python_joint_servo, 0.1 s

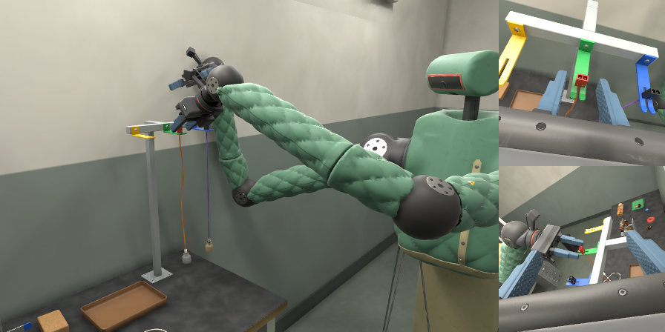R joints 32 61 44 109 -87 92 11, 529 -708 1391, 89 41 -20, 34 -89 -31, 110. L joints 91 -17 -61 71 -95 60 -5, 659 -573 1269, 0 -83 -55, -100 0 0, 40. Torso joints 598. Camera 1272 240 1394, -72 -66 -23, -68 74 0
right.servo_j([0.562, 1.056, 0.761, 1.895, -1.514, 1.605, 0.189])
right.gripper.move(0.110)
left.servo_j([1.586, -0.294, -1.073, 1.235, -1.660, 1.052, -0.082])
left.gripper.move(0.040)
torso.move(0.598)

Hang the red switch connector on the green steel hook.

left.servo_j([1.588, -0.279, -1.068, 1.254, -1.655, 1.059, -0.076])
